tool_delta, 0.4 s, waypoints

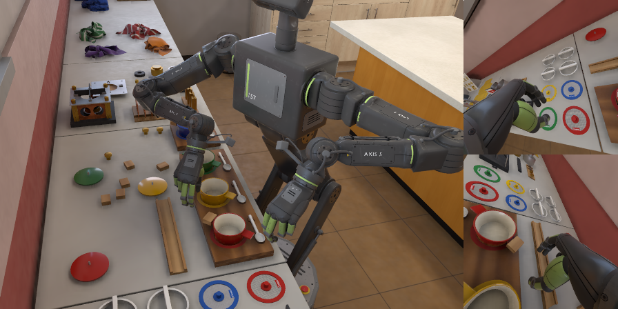R -84 831 990, 0 100 1, -30 1 -95, 57, tips 15 10 125, 24 83 125, 6 83 125, -10 40 66, -21 40 59. L 142 707 718, 0 100 0, 73 0 68, 23, tips 15 -28 124, 24 -66 126, 6 -65 125, -10 -40 66, -21 -39 59. Base. Camera 936, 2 56 83, 100 -4 0

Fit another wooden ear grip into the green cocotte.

R363431500501501461500t500500500i500500500m500500500r500500499l500500500 L500500500500500500499t500501500i500500500m500500500r500500500l500500500 B500500500
